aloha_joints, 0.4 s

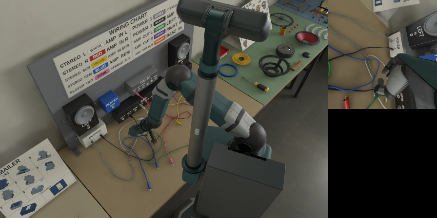R joints -79 58 109 -23 -36, 165 523 84, 36 1 -93, -30 95 -11, 9, tips 17 30 105, 18 64 107, 6 43 74. Torso joints 803. Base. Camera -579 94 1326, 60 23 -77, 36 -93 0
[-1.386, 1.019, 1.894, -0.402, -0.628, 0.09, 0.017, 0.030, 0.105, 0.018, 0.064, 0.107, 0.006, 0.043, 0.074, 0.803, 0.000, 0.000, 0.000]

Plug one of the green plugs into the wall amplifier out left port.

[-1.369, 0.988, 2.025, -0.530, -0.193, 0.10, 0.017, 0.029, 0.106, 0.018, 0.065, 0.108, 0.006, 0.043, 0.075, 0.803, 0.000, 0.000, 0.000]
